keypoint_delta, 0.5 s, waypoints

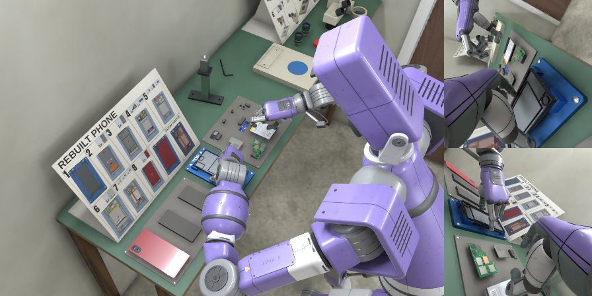R 127 1094 931, -49 87 10, -85 -46 -25, 25, tips 16 19 107, 16 75 107, 6 43 74, -10 40 66. L 3 1133 803, -48 82 32, -54 1 -84, 55, tips 15 1 124, 15 -95 125, 6 -44 73, -10 -40 65. Base. Camera 1159, 0 79 61, 100 0 0

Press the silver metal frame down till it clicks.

R500500500496498499504502501t500500500i500500500m500500500r500500499 L500487500498500496503499504t500500500i500500500m500500501r500500501 B500500500
